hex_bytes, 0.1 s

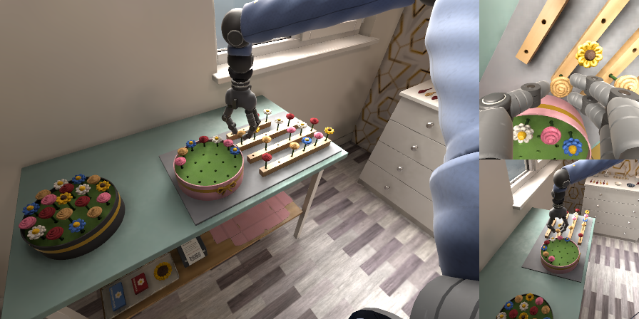R 3 499 696, 0 100 0, 90 0 -43, 26, tips 0 -25 176, 15 25 178, -15 24 177. Base. Camera 595, 0 68 73, 100 0 0

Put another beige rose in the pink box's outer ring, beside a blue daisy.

8017FD773800800800ED18007EB80D80081280C800810807800800800
